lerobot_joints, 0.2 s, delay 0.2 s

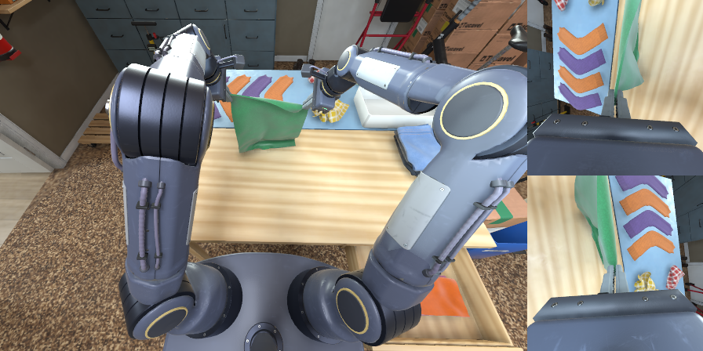R joints -16 31 -11 82 6 42 -91, 616 -122 1074, 43 34 -84, 90 -8 43, 3. L joints -49 45 -66 78 41 55 -111, 613 133 1099, 43 -20 -88, -90 -4 -43, 3. Torso joints 528. Base. Camera 43 2 1528, 54 2 -84, 3 -100 0
{"right_j1.pos": -15.9, "right_j2.pos": 31.3, "right_j3.pos": -11.4, "right_j4.pos": 81.7, "right_j5.pos": 6.3, "right_j6.pos": 42.0, "right_j7.pos": -90.8, "right_grip.pos": 3, "left_j1.pos": -48.9, "left_j2.pos": 44.7, "left_j3.pos": -65.9, "left_j4.pos": 78.4, "left_j5.pos": 41.0, "left_j6.pos": 55.4, "left_j7.pos": -110.7, "left_grip.pos": 3, "t1.pos": 528.0, "forward.pos": 0.0, "left.pos": 0.0, "turn_left.pos": 0.0}

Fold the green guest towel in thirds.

{"right_j1.pos": -16.2, "right_j2.pos": 28.2, "right_j3.pos": -11.3, "right_j4.pos": 92.1, "right_j5.pos": 5.7, "right_j6.pos": 34.8, "right_j7.pos": -91.2, "right_grip.pos": 0, "left_j1.pos": -53.7, "left_j2.pos": 41.9, "left_j3.pos": -66.7, "left_j4.pos": 90.0, "left_j5.pos": 41.8, "left_j6.pos": 48.3, "left_j7.pos": -114.6, "left_grip.pos": 3, "t1.pos": 528.2, "forward.pos": 0.1, "left.pos": 0.0, "turn_left.pos": 0.0}
